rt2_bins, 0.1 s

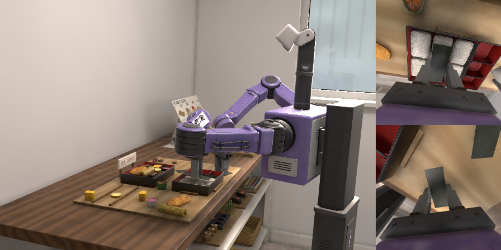R 402 -47 24, 0 0 -100, 90 -43 0, 39. L 379 196 71, 0 0 -100, 24 -97 0, 38. Base. Camera -483 1596 542, 54 -83 -17, -83 -55 4

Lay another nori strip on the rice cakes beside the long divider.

0 128 128 128 128 128 128 151 128 128 126 128 128 128 155 128 128 128
